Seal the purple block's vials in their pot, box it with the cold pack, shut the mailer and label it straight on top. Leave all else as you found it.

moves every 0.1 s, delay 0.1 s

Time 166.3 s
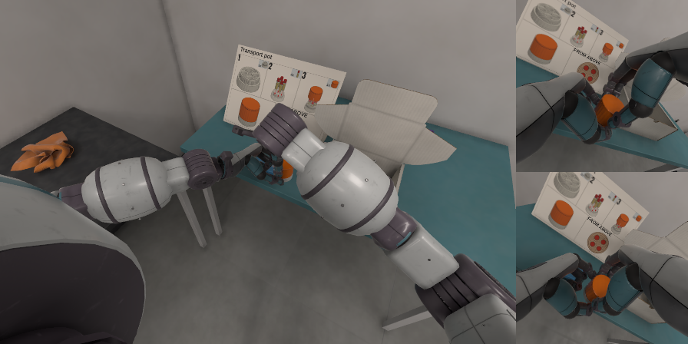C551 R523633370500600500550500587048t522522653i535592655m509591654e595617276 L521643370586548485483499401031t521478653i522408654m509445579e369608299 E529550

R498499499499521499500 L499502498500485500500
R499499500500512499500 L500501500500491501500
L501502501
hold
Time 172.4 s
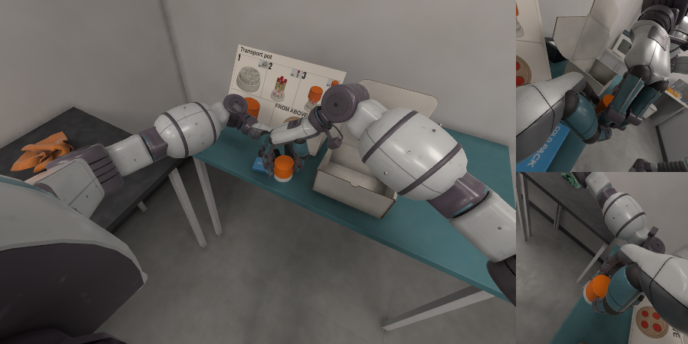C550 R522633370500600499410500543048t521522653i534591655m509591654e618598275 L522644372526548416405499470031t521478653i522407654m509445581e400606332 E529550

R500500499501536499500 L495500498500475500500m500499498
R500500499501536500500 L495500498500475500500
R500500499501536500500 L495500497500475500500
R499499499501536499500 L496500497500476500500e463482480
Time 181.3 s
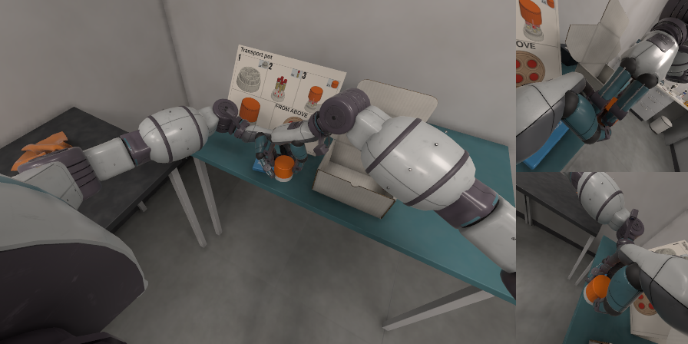C550 R523633370500600499418500558048t519522653i535591655m510592655e620596274 L522643372535549420409499459031t520477653i521407655m509444579e395603331 E529550

R499500500501511500500 L499500498500492500500
R500499501501509500500 L499500498500493500500
hold
Rt512536491m498482494
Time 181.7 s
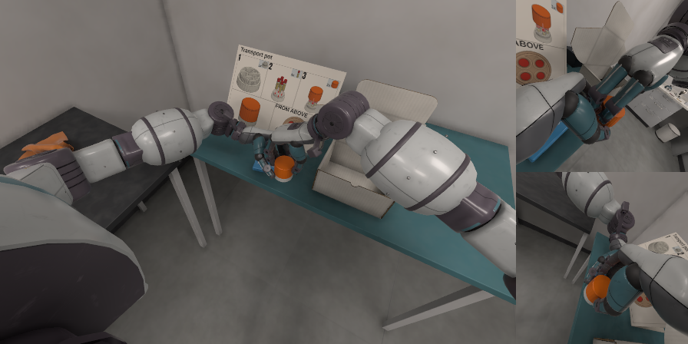C550 R523633370500600500424500565048t518522653i535591655m510592655e621597273 L522643372541549423412498453031t518476653i521406655m509444579e392603330 E529550

R500499502
hold
Lt507475495i504527494
Rt513536491i496481495 Lt502491499i501509499
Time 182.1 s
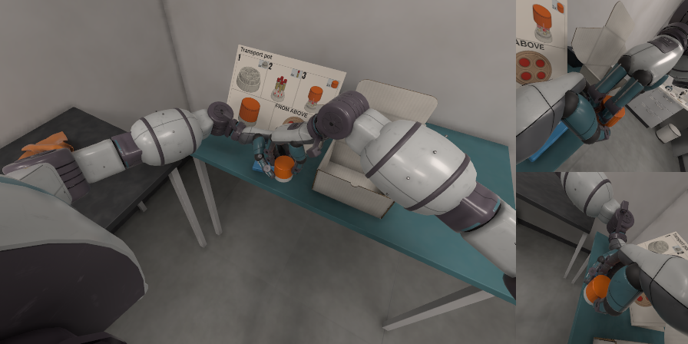C550 R523633370500600500424500565048t518522653i535591655m509592654e620597273 L521643372541549423412498453031t518476653i521406655m509444579e392603329 E529550

Lt500501500i500499500
L501501499
Rm500485495 Li499500500
Rt503536490m500487496 Lt501500500i500499500
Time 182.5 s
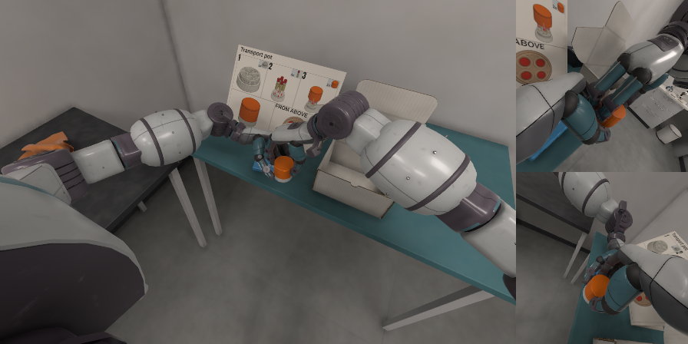C550 R523633370500600500425500566048t528521654i533591655m508588653e620597273 L522643372541549423412498452034t518479653i522405655m509444579e391603329 E529550

R500500500500501500500t501536491m501488497 Lt501502500i500497500
Rt500537490 Lt502506500i500494500m500501504
Lt503510500i500492499m500500507
Rt499536491m500487496 Lt504511500i500493499m500500507
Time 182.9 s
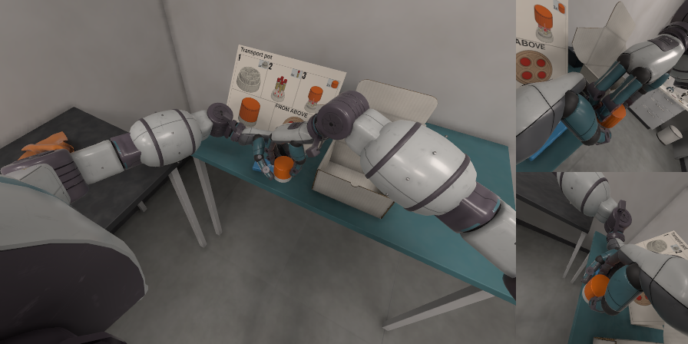C550 R523633370500600500426500567048t528522653i534592655m508589654e620597273 L522643372542549423413499451040t519483653i521400655m509445581e391603329 E529550

Lt502505501i500496500m500500507
Lm500501506
Rt499536490 L499499501t500498500m500501505
L496495507
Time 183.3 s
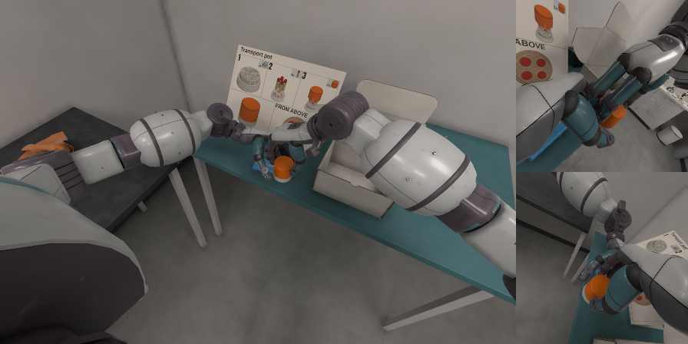C550 R523633370500600500426500567048t526522653i534592655m508589654e620597273 L522643372542549423413499451050t522490653i521395655m509445590e391603329 E529550

L492491514m500500502
Rt499535491 L489487521
R501498499 L488486523
R508492494500503500500 L490488519
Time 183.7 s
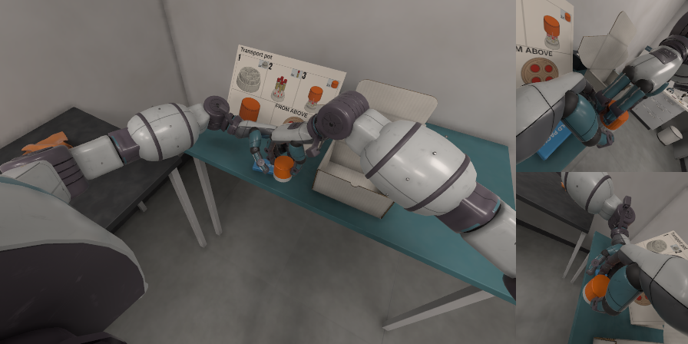C550 R523633370500600500426500567048t524522653i534592655m508590654e620597273 L518639378542549423413499451049t522489653i521395655m509446593e391601330 E529550

R518483488500507500500 L493492512
R530472480500511500500 L497497505
R539464475500515500500
R547460474500517500500
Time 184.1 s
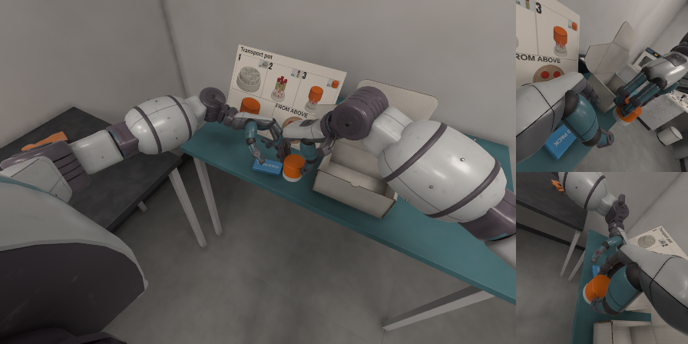C551 R531625364500600500434500575048t523522653i534591655m508590654e626595268 L516637382542548423413499451049t522489653i521395655m509446593e392600331 E529550

R552462476499518500500e535480468
R559469484499519500500e533480467
R564477493499520500500t500535491i498481496e528482468 L500500500
R568488504499520499500
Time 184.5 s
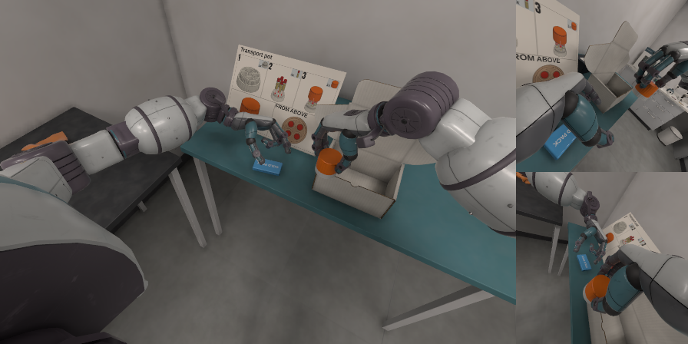C550 R553611356499600501455499589048t523522653i534591655m508590654e640588255 L516636382542549423413499451049t522489653i521395655m509446593e392600332 E529550

R568495513499519499500
R565503518499518500500
R560506520500516500500
R549510517500513499500
